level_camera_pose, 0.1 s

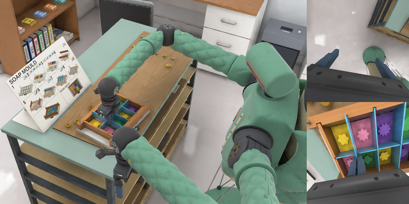R -147 1213 1159, 0 100 0, 52 0 85, 2. L -42 1026 700, 0 100 0, 32 0 95, 110. Base. Camera 1289, 3 68 73, 100 -5 0
R463803540500600500552500585002 L489756425500600500532500595110 B500500500

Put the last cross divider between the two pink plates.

R463805540500600500552500585000
